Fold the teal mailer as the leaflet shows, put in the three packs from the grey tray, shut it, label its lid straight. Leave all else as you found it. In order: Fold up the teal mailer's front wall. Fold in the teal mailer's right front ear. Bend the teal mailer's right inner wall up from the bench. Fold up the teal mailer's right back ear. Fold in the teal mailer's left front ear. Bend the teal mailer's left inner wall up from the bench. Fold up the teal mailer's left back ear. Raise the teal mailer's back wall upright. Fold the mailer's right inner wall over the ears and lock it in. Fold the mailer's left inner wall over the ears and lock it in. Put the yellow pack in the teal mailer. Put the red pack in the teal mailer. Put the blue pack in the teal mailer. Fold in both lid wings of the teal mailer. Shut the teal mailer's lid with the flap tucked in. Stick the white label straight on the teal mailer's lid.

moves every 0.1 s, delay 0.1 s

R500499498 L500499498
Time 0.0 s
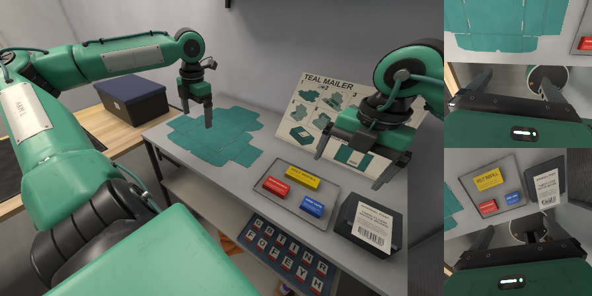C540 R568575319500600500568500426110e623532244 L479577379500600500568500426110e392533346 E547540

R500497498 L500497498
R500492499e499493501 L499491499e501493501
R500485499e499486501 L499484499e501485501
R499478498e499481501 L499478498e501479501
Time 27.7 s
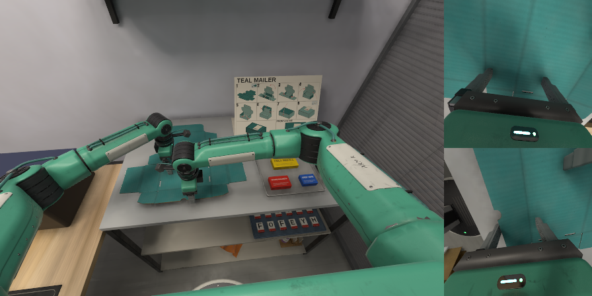C546 R472652340500600506488494599076e564584338 L442655379500600500512500401110e384593307 E494546

R498477528
R497481534
R497488537
R497494536e494490502
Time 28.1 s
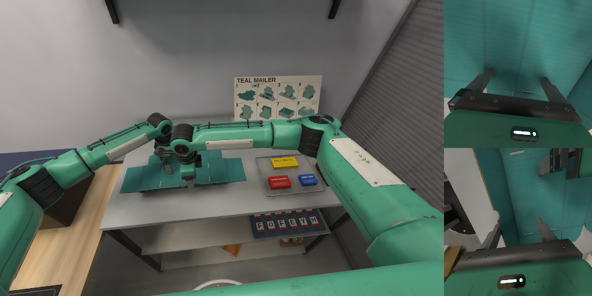C546 R471643351500600506488494599075e564579340 L442655379500600500512500401110e385593307 E494546

R497502534e492495501
R497509532
R498516527
R499520522
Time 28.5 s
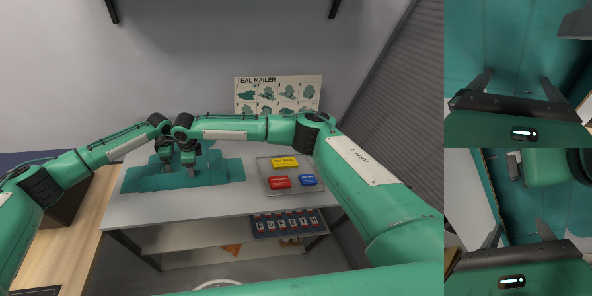C546 R470645364500600506489494599075e560577340 L442655379500600500512500401110e384593307 E494546

R499521515
R500523512502500501500
R500524511
R501519508
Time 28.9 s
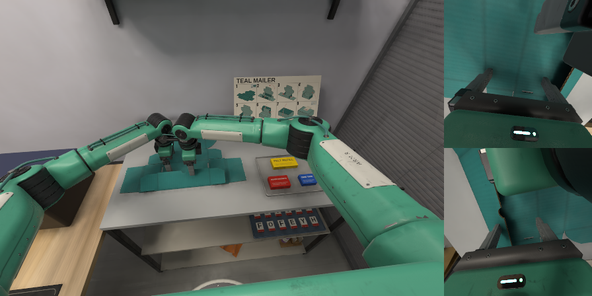C546 R469649369500600503488497599078e557581340 L442655380500600500512500401110e384594308 E494546

R501506503505501500507
R502491496
R502477486
R504468476501501501505e514481504
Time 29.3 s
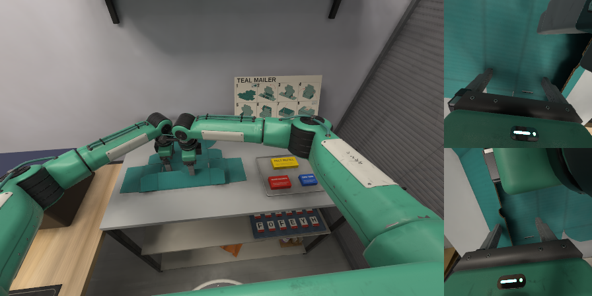C546 R470646367500600507489494599075e558580339 L442654379500600500512500401110e385593307 E494546

R511465474499507501500e519482503
R520466477498514500490e523485502
R529478476496517500476e528492500
R534491472496518500460
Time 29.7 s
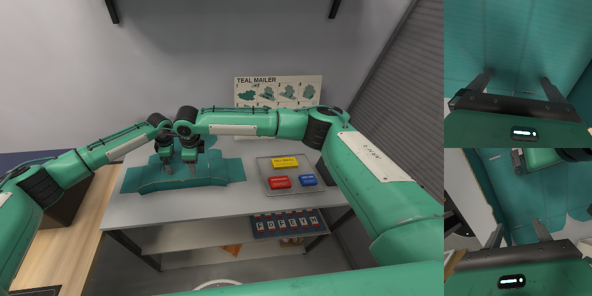C546 R475633357500600506502494600055e566573341 L442654379500600500512500401110e384593307 E494546

R537500470496518500477
R537504469497518500474
R537506468497518500500
R534505471497516500500
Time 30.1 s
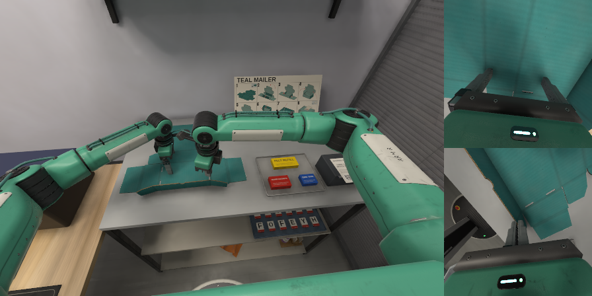C546 R490633344500600503528497596000e581574338 L442654379500600500512500401110e384593307 E494546

R522503482497510500500
hold
hold
R499500500
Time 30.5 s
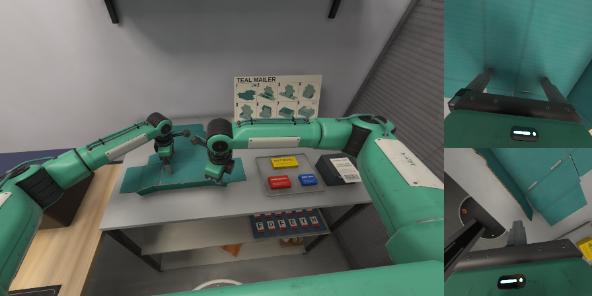C546 R498634338500600500540500592000e591576336 L442654379500600500512500401110e384593307 E494546

hold
hold
R504515501
R507531501
R509538501500501500500
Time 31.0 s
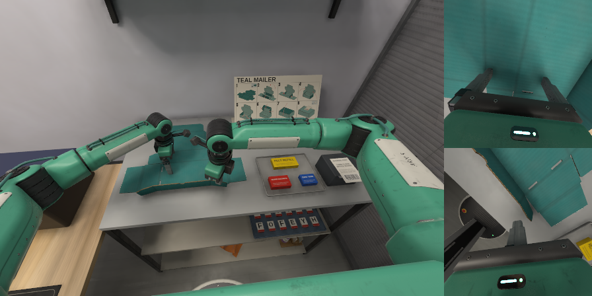C546 R498636338500600500540500592000e591577335 L442654379500600500512500401110e384593307 E494546

R508534504500502500500
R506519514500507500500e503506497
R502503524500514500500
R500495528500517500500
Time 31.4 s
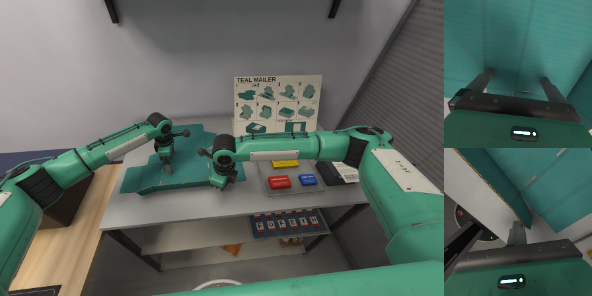C546 R501649340500600500544500590000e593583333 L442654379500600500512500401110e384593307 E494546

R498494525500518500500
R495494521500518500500
R490494520500518500500
R486495517500517500500
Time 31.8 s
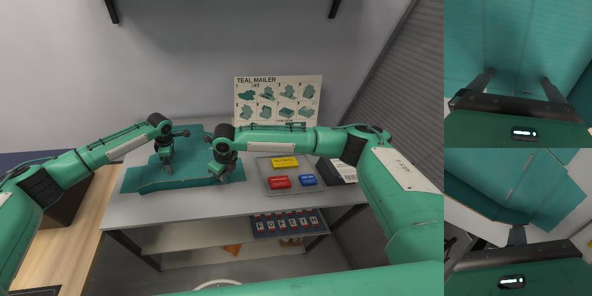C546 R501646350500600500566500575000e592583334 L442655379500600500512500401110e384593307 E494546

R483495514500517500500
R480496510499517500500
R478497507499518500500
R477498502500518500500e479501504
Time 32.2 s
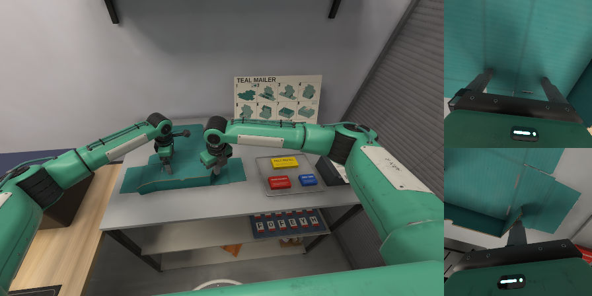C546 R494645356500600500583500556000e584584336 L442655379500600500512500401110e384593307 E494546

R478500498500517500500e480501503
R479501494500517500500
R480503490500517501500
R483504486500518501500
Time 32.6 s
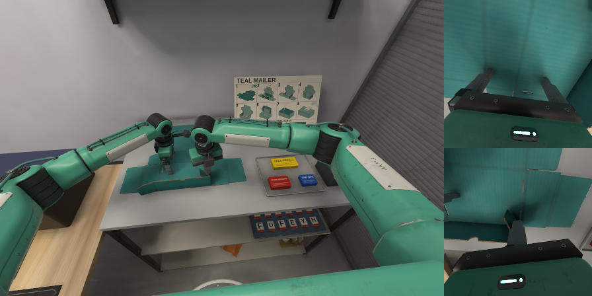C546 R485645356501600500594499533000e575585337 L442655379500600500512500401110e384594307 E494546

R487505484500516500500
R492504487500510500500
R496500493
R500482502499501501500
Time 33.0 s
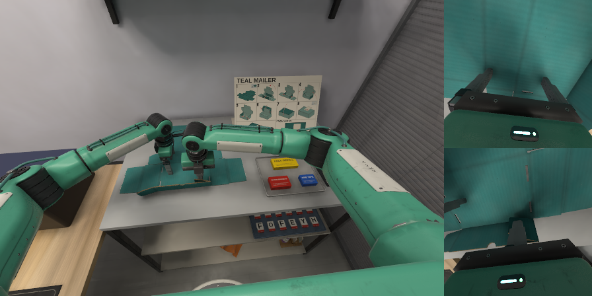C546 R479646350500600500599500511000e571588337 L442655379500600500512500401110e384594307 E494546

R504464509499500502510
R514461516500500502507e516479504
R525470521500499502517e523481502
R535484525e530489498
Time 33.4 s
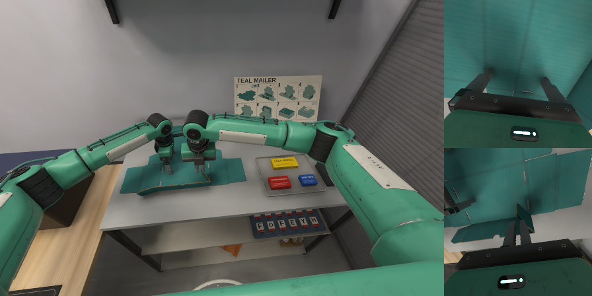C546 R481635353498600500599502511004e574583338 L442655379500600500512500401110e385594307 E494546

R540496525499500501534e534496494
R541504524500500502500e535501491
R541509523500500502522e533502490
R540518519
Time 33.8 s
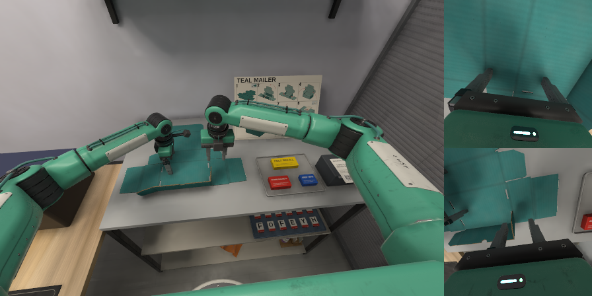C546 R497631363496600499599504511045e588580336 L442655379500600500512500401110e384593307 E494546

R537526516500500501509
R533532512500500502500
R530533509
R519521505
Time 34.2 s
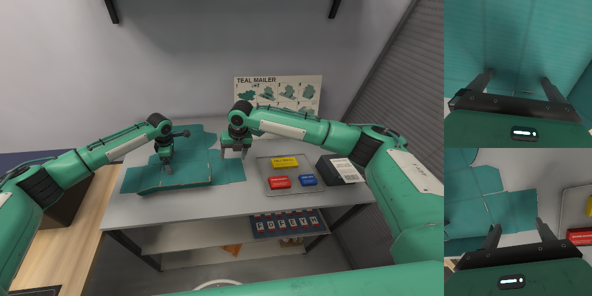C546 R513641370493600499599507511075e600584330 L442655379500600500512500401110e384593307 E494546

R506507502
hold
hold
hold
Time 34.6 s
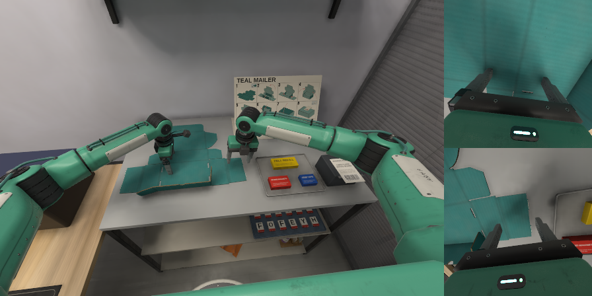C546 R517646371493600499599507511075e603586328 L442655379500600500512500401110e384593307 E494546

hold
R498513501
R497525502
R497528501e494510499
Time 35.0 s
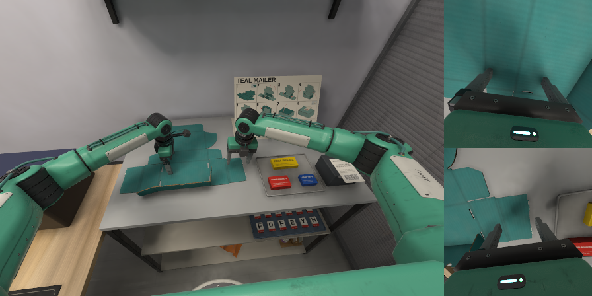C546 R517650371493600499599507511075e603587328 L442655379500600500512500401110e384593307 E494546

R496521501
R495512500
R493504499
R491504499
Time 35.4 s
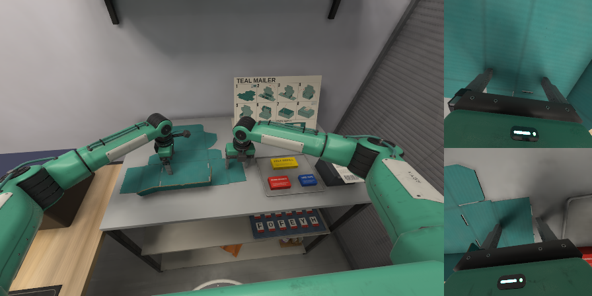C546 R516656372494600499599506511076e600590328 L442655379500600500512500401110e384594307 E494546

R489503499500500502500
R491499499
R494494499
R494486499
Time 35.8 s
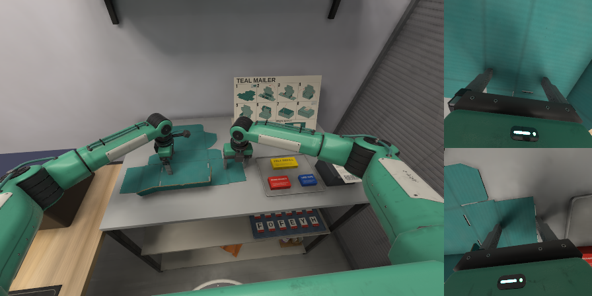C546 R514656371495600499599506511076e598590329 L442655379500600500512500401110e384594307 E494546

R491480498
R485476498
R479474497
R473477496
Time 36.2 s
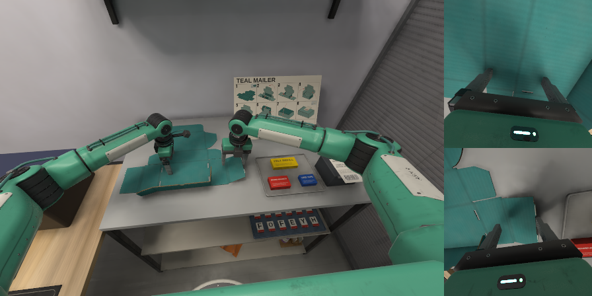C546 R511648371494600499599506511077e598587330 L442655379500600500512500401110e384594307 E494546

R470483496e482493509
R472490496
R477495499
R489493510
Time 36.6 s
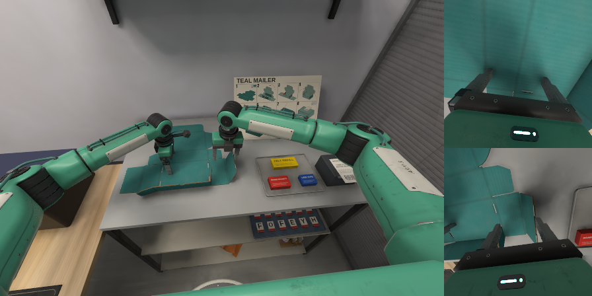C546 R502640370495600500599505511076e591583334 L442655379500600500512500401110e384594307 E494546

R500488523
R502489533
R496495537
R489504537
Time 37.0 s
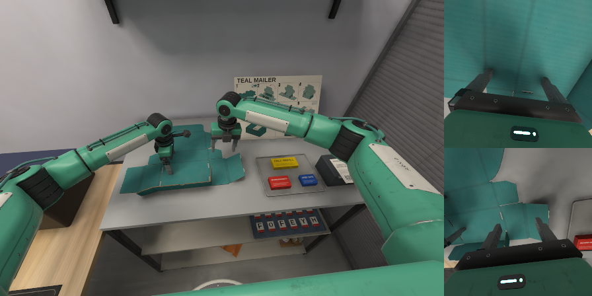C546 R501636380493600499599507511075e587581335 L442655379500600500512500401110e384593307 E494546

R486512533
R483524522
R483530510e476510501
R489522503
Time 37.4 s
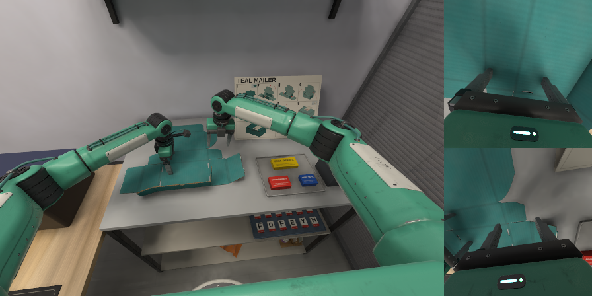C546 R495643392493600498599507511075e576583337 L442655379500600500512500401110e384593307 E494546

hold
hold
hold
hold
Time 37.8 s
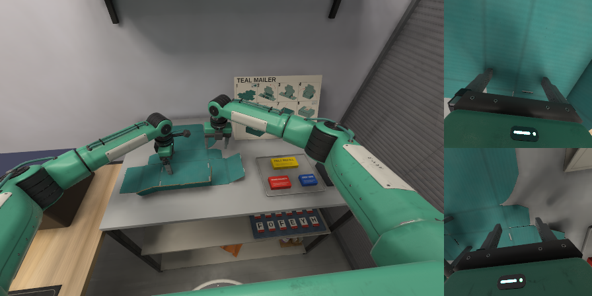C546 R493646392493600499599507511075e572584338 L442655379500600500512500401110e384593307 E494546

R499513500
R498525500
R498528499
R498521500
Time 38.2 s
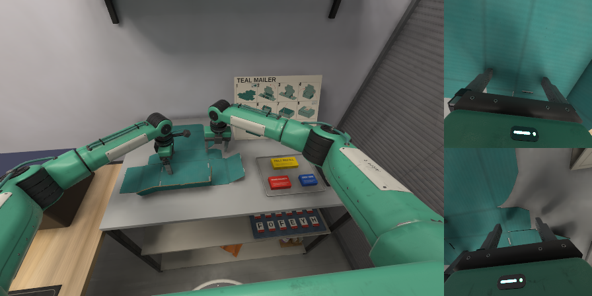C546 R493653392493600499599508511075e571587337 L442655379500600500512500401110e384593307 E494546

R497512499
R494505499
R491505499
R490504499
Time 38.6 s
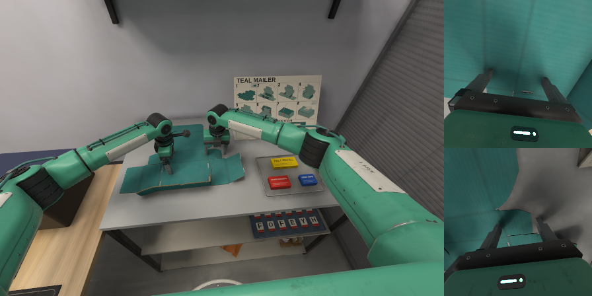C546 R492656392494600499599506511077e569589337 L442655379500600500512500401110e384593307 E494546

R491500499
R494495499
R495488499
R493481499500499502500
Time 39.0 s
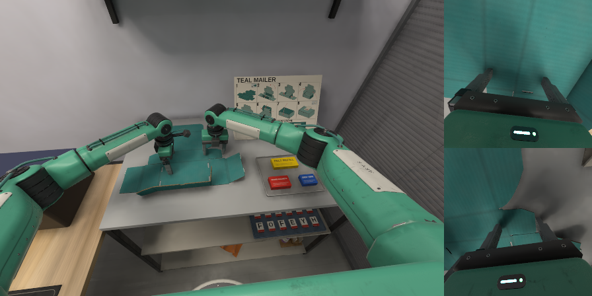C546 R490655392494600499599506511076e567589337 L442654379500600500512500401110e384593307 E494546

R487476498e496488503
R484476498e492487504
R496486500e502493501
R513502502e512502499
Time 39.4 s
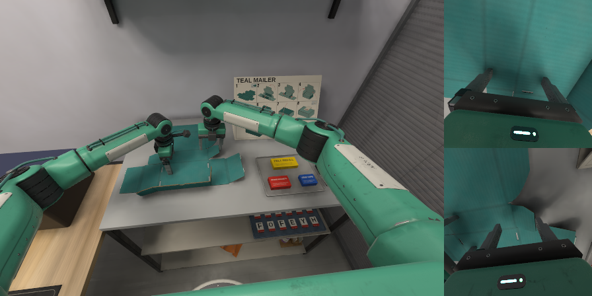C546 R487646391494600499599506512075e566584338 L442655379500600500512500401110e384593307 E494546

R517516502e512509497
R508523501e503512496
R494513499e493506499
R485495499500500500495
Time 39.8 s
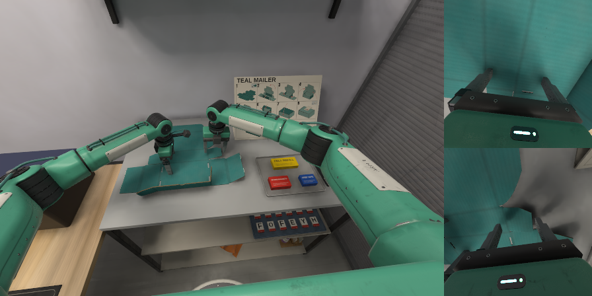C546 R491652391493600499599507512075e570587337 L442655379500600500512500401110e384593307 E494546

R480483498
R472479496500500502482
R466484495
R467492495499499502479
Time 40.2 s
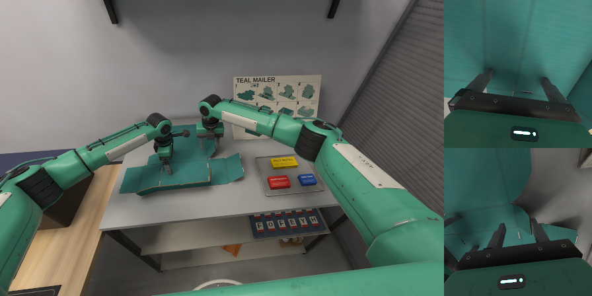C546 R483645391493600499599507511055e564584338 L442655379500600500512500401110e384593307 E494546

R474498498
R478505498500500501485
R483515498
R487521498
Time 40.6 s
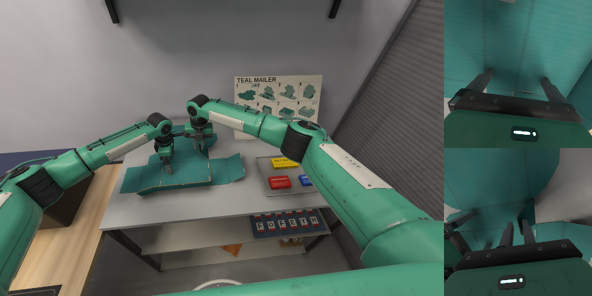C546 R473645389492600498599508512020e555584338 L442654379500600500512500401110e384593307 E494546

R491522499
R494519499
R497511500
R499501499e498497500 L501514497500501500500
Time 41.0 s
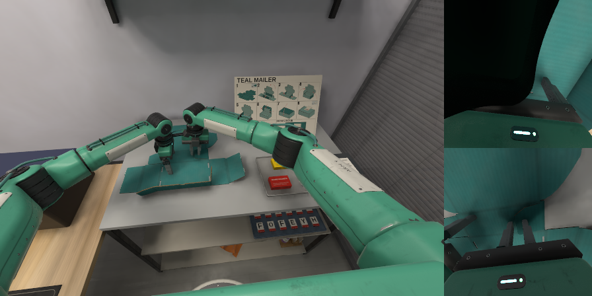C546 R469654389492600499599508512020e550588336 L442654379500600500512500401110e384593307 E494546

R502480496500500499500e505488504 L500497496500497500500
R504463490500500498504e510482507 L499476494500493500477
R507465473501500497500e520486506 L499455493501490500500
R510476457501500497516 L499446491501490500460
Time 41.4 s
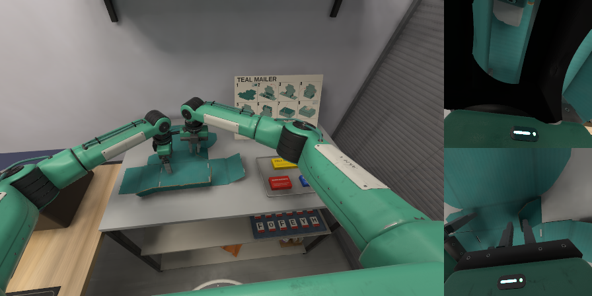C546 R470644385494600499599506512024e552584336 L442648376500600500518500402098e383592304 E494546

R512493450500500497500 L498454481500490500475
R512506452499500498507 L495463471500490500470
R510524461499500498500 L492478461499489500500e476492483
R508535473500500497500 L491490454499489500472
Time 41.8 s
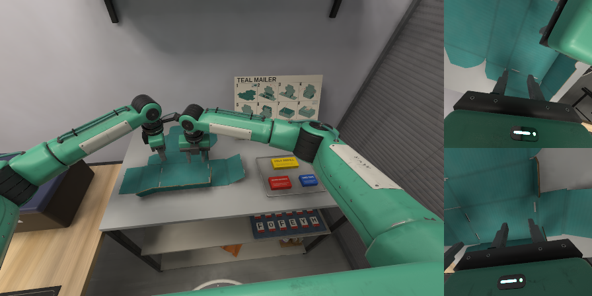C546 R474643366498600500599502512044e564584337 L440631368500600501533501406039e376586302 E494546

R505535485e500515495 L491496450499490500500
R501527494 L491498449499490500482
R501522499 L491499449499490500500
R501518499 L491502450500490499500
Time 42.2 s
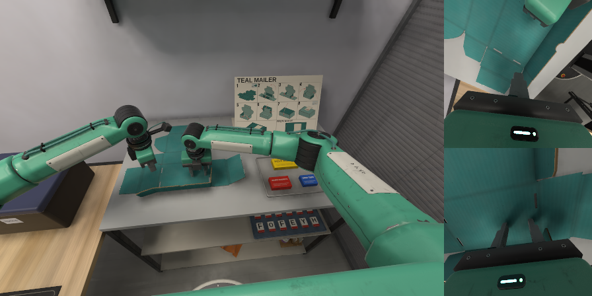C546 R476656361500600500599500512045e565591335 L436629347500600500547500412000e365585292 E494546

R501517499 L489507451499489499500
L488511457499490500500
L493509474499494500500
L498504491
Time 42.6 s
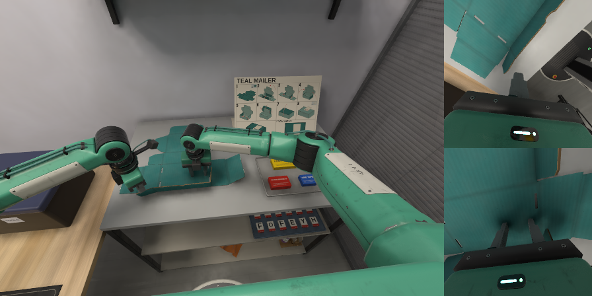C546 R476657362502600501599498512044e564591336 L431632329500600501559501420000e355586279 E494546

hold
L501500501
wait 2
L500500501
L500501502
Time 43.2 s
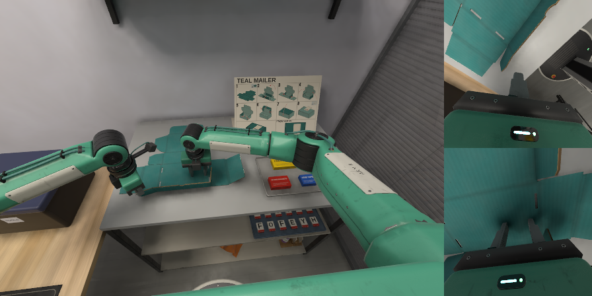C546 R476656362502600500599498512044e564591336 L431632328500600500560500420000e354586277 E494546

hold
hold
hold
L496515501
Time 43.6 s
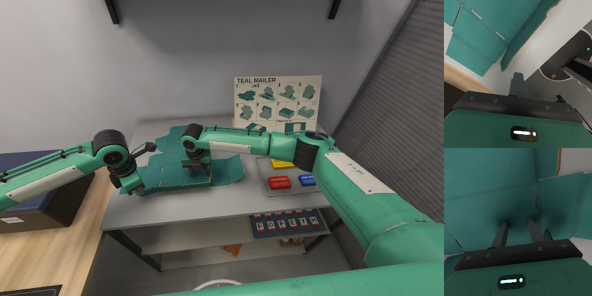C546 R476656362502600500599498512044e564591336 L431633328500600500560500420000e354586277 E494546

L492531502
L490538502
L490534504
L490519514500494500500
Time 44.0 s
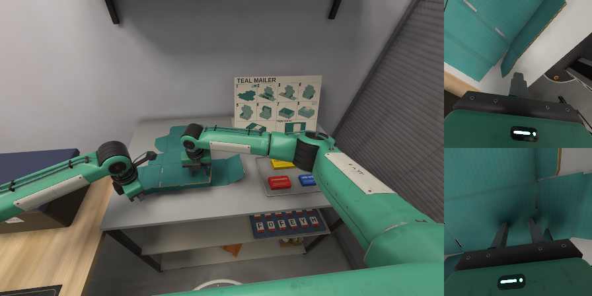C546 R476656362502600500599498512044e564591336 L428645329501600500560500420000e353589274 E494546

L492502524500486500500
L495494527500482501500
L497494525500482501500
L501493523500482500500e508500514
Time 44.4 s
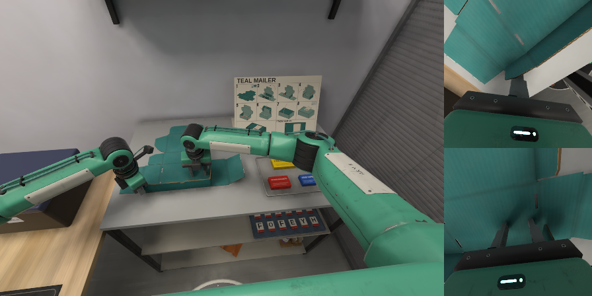C546 R476656362502600500599498512044e564591336 L424646338500600500574500433000e355591276 E494546

L505492521500482500500e509499516
L510493519500483500500
L515494518500483500500
L518495515500483500500
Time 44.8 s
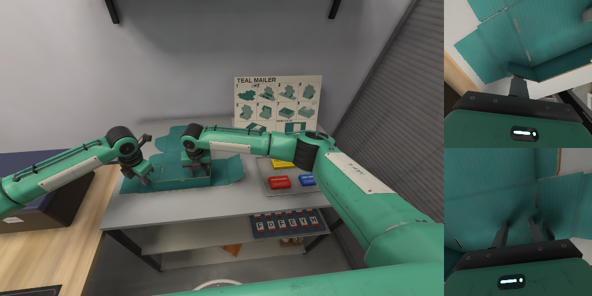C546 R476656362502600500599498512044e564591336 L427643346500600500589500455000e359591282 E494546

L520496511500483500500
L522497507501482500500
L523499503501482500500
L523502498500483500500
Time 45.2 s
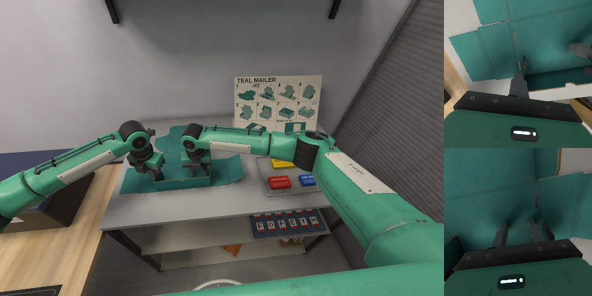C546 R476656362502600500599498512044e564591336 L435642350500600500598500480000e365594289 E494546

L523503494500483500500
L520505490500482500500
L516505488500484500500
L511504490500490500500
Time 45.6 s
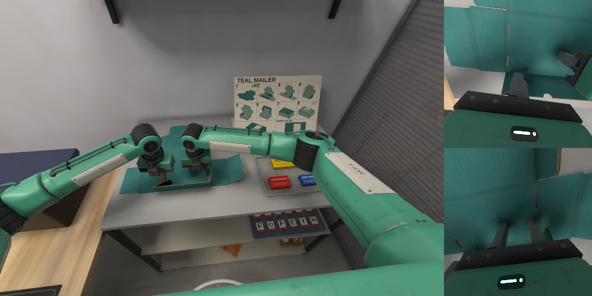C546 R476656362502600500599498512044e564591336 L444643347500600500600500505000e370598292 E494546

L506499494
L500482501500499499500
L494465508500500498510e496483506
L483462514500500498507e491479503
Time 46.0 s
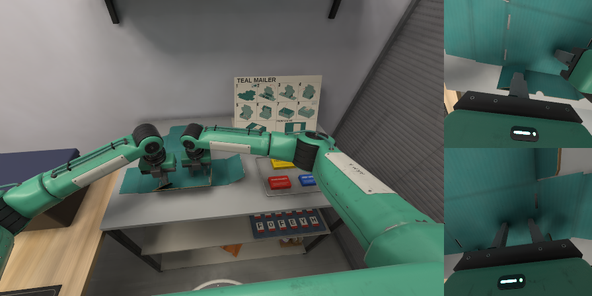C546 R476656362502600500599498512044e564591336 L445639346500600501599499512000e371599292 E494546

L472471516499500498525e487481497
L462485517499500498500
L457496517500500498534
L454504516
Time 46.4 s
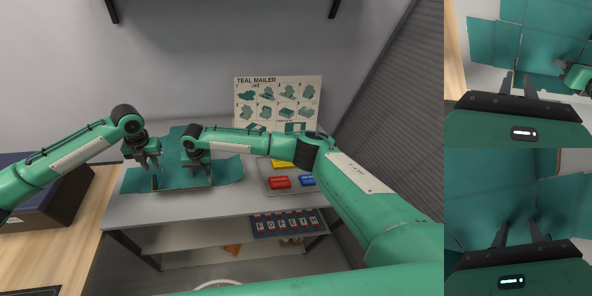C546 R476656362502600500599498512044e564591336 L433629353503600500599497512035e365591291 E494546

L455510513500500499522
L458518510500500498500
L462525507501500498509
L465531504
